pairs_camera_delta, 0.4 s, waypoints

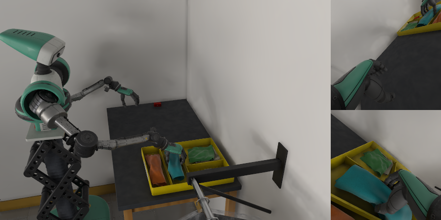R 62 268 1666, 15 86 49, 97 -23 11, 52, tips 17 -1 124, 21 68 126, 4 66 126, -13 63 123, -27 62 109. L -231 -34 2106, 25 88 41, -95 14 28, 66, tips 15 -6 124, 21 -88 125, 4 -88 125, -12 -88 122, -27 -90 109. Base. Camera 1069, -3 -88 -47

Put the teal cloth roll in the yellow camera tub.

R: position x=-4 y=+7 z=+3 rotation rx=-0.4 ry=-0.8 rz=+1.5 grip=-14 thumb thumb_x=-2 thumb_y=+20 thumb_z=+0 index index_x=+0 index_y=-10 index_z=-2 middle middle_x=+1 middle_y=-5 middle_z=-2 ring ring_x=+0 ring_y=-4 ring_z=-1 little little_x=+0 little_y=+0 little_z=+0 | L: position x=+0 y=+0 z=+0 grip=+1 thumb thumb_x=+0 thumb_y=+0 thumb_z=+0 index index_x=+0 index_y=+0 index_z=+0 ring ring_x=+0 ring_y=+0 ring_z=+0 | base forward=+0 left=+0 turn_left=+0.0
